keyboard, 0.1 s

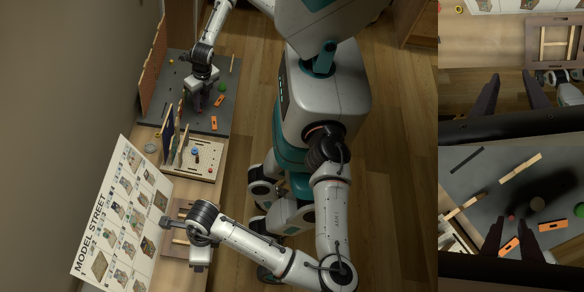R 0 1162 1001, 0 100 -1, 75 0 67, 29. L 10 1049 365, 0 100 0, 3 0 100, 45. Base. Camera 1207, 5 82 57, 100 -6 0

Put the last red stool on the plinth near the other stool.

R> f1
